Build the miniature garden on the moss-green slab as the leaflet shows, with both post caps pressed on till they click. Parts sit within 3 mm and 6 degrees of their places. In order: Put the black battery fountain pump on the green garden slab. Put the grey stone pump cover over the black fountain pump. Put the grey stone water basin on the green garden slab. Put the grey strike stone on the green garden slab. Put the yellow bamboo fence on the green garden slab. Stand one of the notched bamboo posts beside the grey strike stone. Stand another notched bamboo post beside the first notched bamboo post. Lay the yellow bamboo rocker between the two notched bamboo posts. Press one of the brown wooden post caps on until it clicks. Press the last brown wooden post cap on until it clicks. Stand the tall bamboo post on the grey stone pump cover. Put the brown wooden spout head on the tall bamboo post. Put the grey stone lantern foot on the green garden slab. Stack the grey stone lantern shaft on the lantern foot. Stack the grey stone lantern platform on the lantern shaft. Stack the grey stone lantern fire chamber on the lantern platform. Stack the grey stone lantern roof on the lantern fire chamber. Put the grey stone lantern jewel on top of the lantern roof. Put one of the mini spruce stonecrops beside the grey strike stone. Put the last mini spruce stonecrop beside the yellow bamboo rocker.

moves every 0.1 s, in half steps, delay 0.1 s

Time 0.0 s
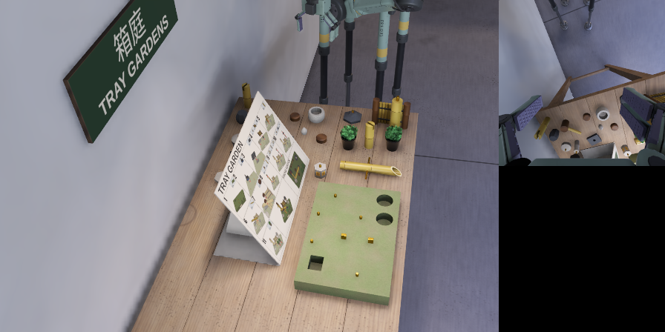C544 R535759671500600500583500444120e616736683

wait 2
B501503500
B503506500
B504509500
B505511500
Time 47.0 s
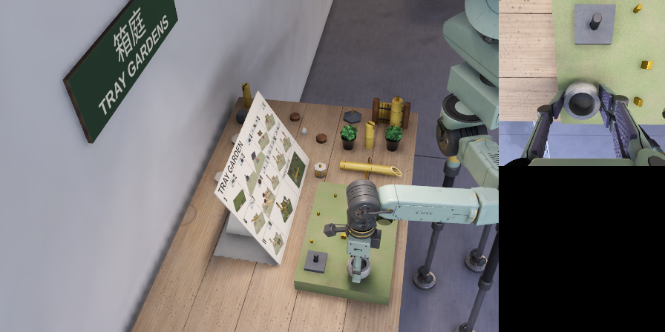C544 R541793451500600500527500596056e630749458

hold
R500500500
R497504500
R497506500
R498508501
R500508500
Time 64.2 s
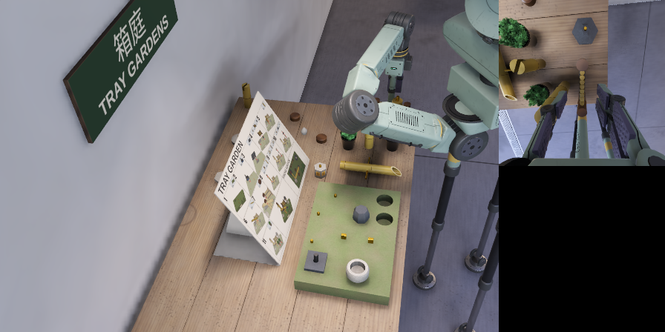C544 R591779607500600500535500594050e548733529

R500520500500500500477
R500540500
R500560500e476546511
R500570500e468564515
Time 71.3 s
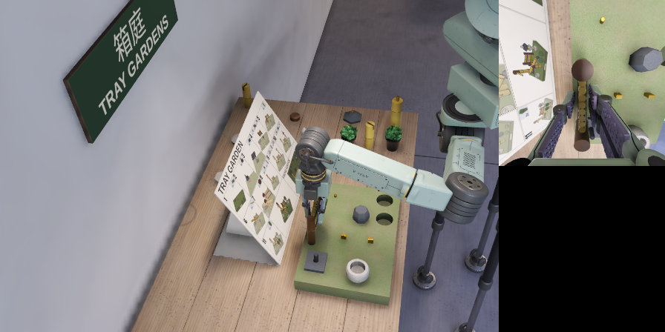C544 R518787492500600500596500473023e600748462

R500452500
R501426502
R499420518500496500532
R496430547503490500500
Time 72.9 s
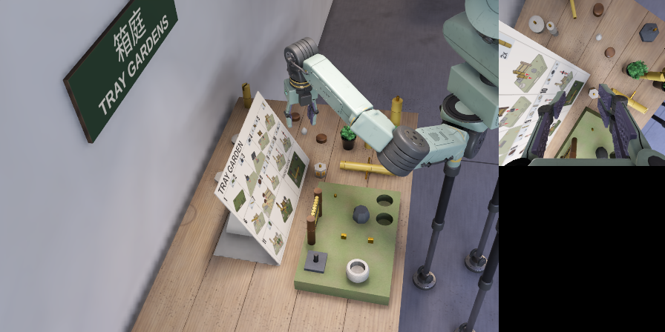C544 R513761564496599514596500527055e570732488

R462508616509468505500e439510568
R454510610509466505500e440516575
R446512609509466505500e443518580
R437518605508468507500e453512583
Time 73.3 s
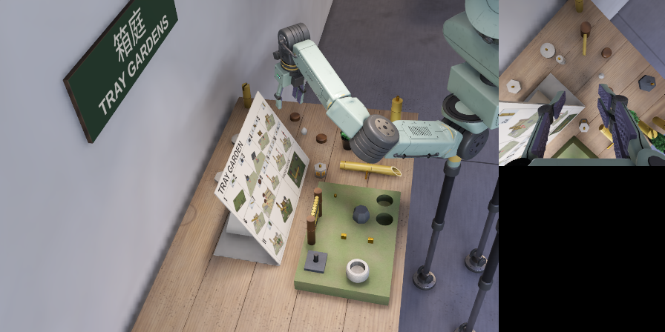C544 R505763590489598519586500551055e556735504

R433518603508470507500e454520590
R435518602508470507500e459522593
R435520599506472508500e470512595
R435518599505472509500
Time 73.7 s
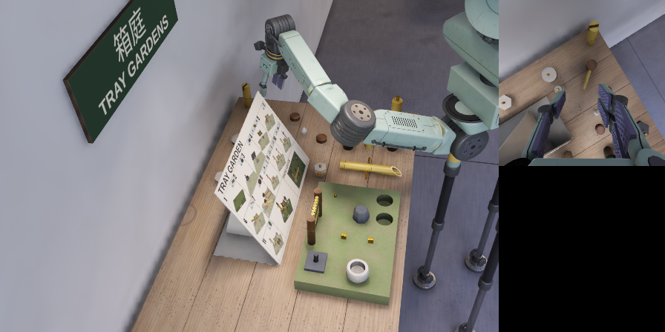C544 R492767613482596520573499569055e546739525

R434520600505474509500
R432522602505476509500
R438528592505480506500
R444538584503482508500
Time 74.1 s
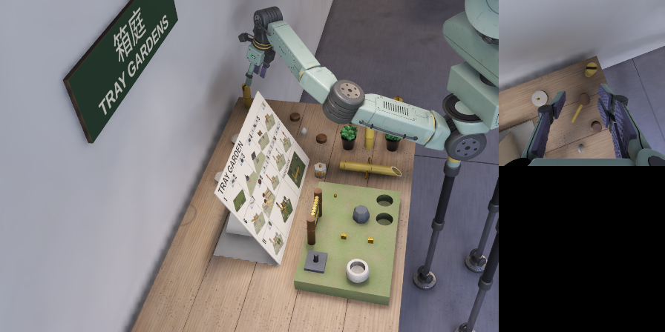C544 R478771636474595519558500581055e543740550

R456540560502486506500
R472538535501492504500
R484528512501496504500
R493512501
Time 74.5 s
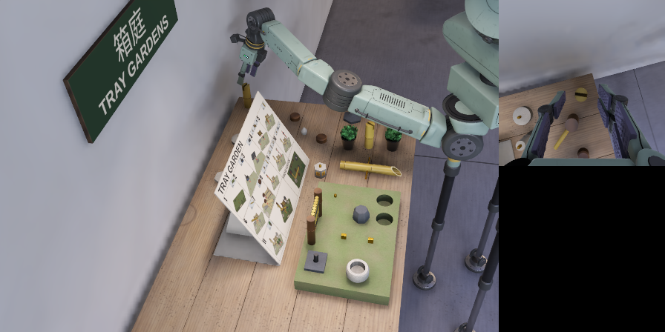C544 R471780648471594518551500586055e545746570

hold
hold
hold
hold
R499518498500500500488
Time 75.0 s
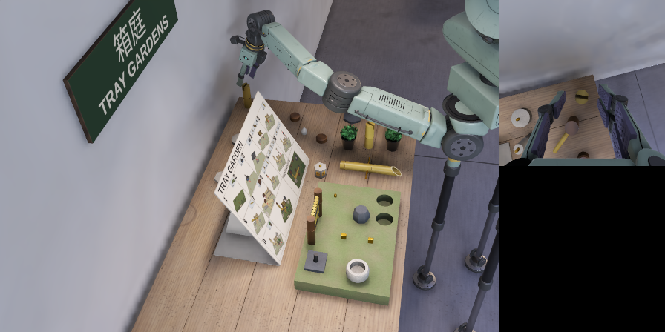C544 R471781648470594518551500586055e544746569

R499540498
R499562498
R500572500
R500558500
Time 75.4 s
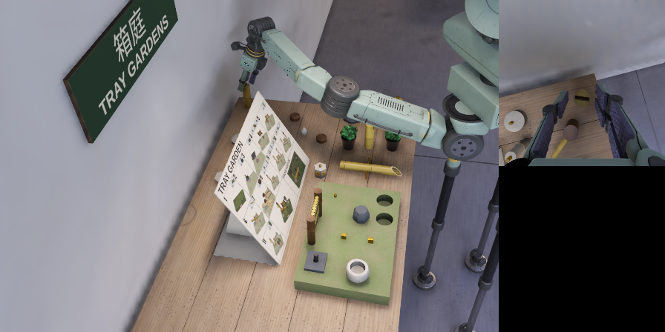C544 R470789648470594518551500586043e542750566

R500536500500500500460
R500518500500500500460
R500508500500500500460
hold
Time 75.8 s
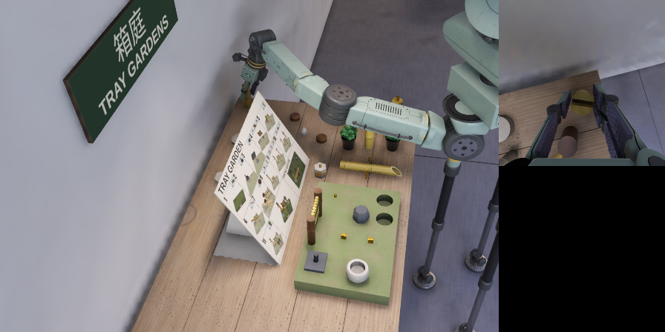C544 R470798648469594518551500586033e541754564

hold
hold
R500484500
R503464495500502500500
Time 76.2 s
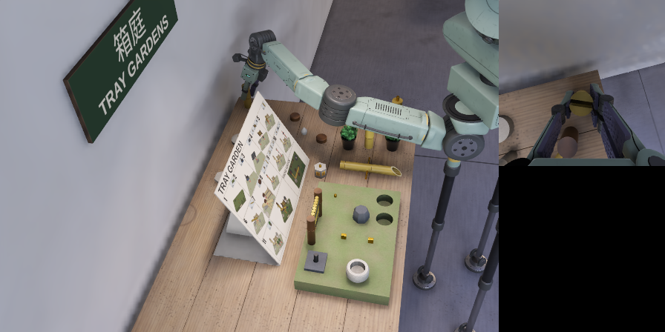C544 R470798648469594518551500586027e541754564

R517446476500506500500
R534442453500510500500
R550450425500512500500
R564466407500516497500
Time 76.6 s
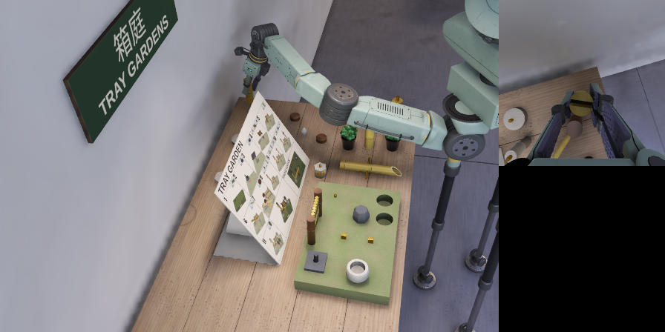C544 R474788642470593519554501584026e541748556

R569478400500518497500
R572484398500520497500
R571488399498522497500e527504379
R571490399498522497500e532512386
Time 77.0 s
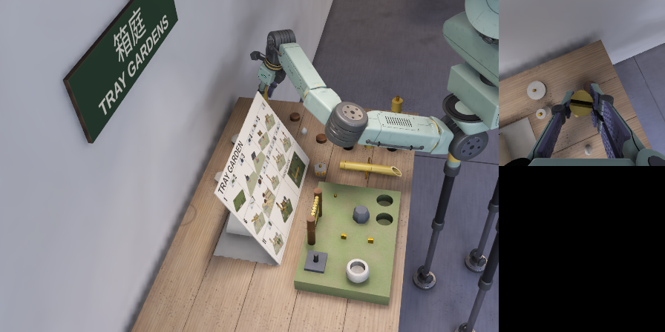C544 R488782621472593523565500576026e543744527

R572490398500524497500
R572490398500526497500
R572490398498526497500
R569492397498526497500
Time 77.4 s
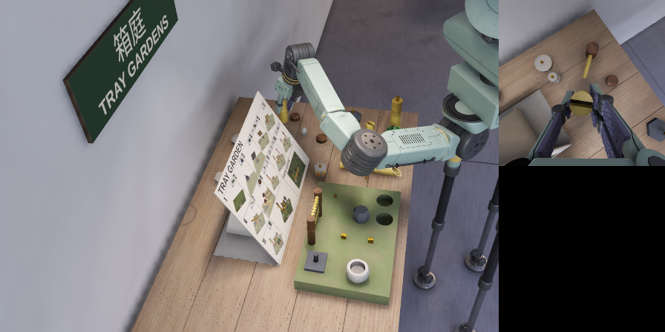C544 R503780599477593528577500564026e552747502

R564490394500528497500
R560490389500528497500
R552490385499528498500e568544424
R545490383499528498500e566546435
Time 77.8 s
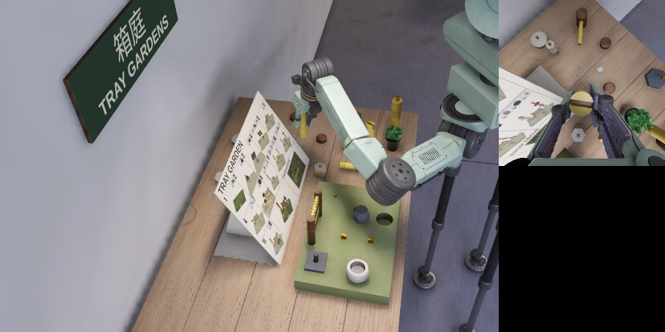C544 R517777576483593532588500547026e566753481

R537490379499528498500e567544443
R529490381499526498500e566536451
R525490379499526498500e577510455
R523490377499526498500e596474457
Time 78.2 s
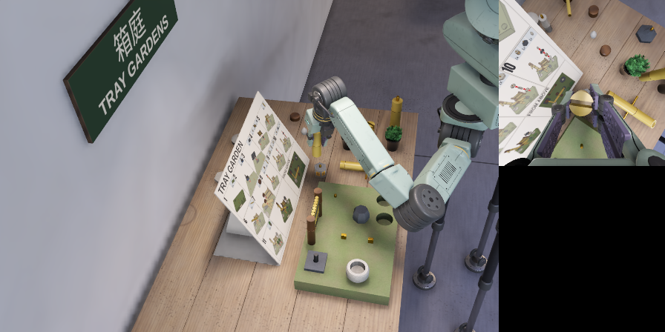C544 R525775550489593534596501528026e581763468

R522490376499526498500e602454465
R520490380499524498500e594452477
R519494378500522500500e584452487
R520498380500520500500e576458494
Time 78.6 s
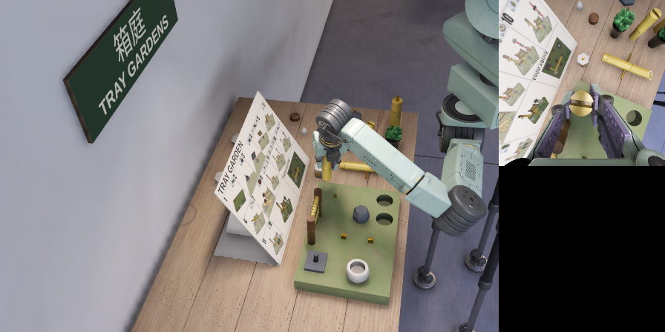C544 R530773523497593535600500509026e601756460

R522504376498520501500e563470496
R520512380497518500500e547482499
R519526391499516498500e538486500
R517536408499512498500e530492499
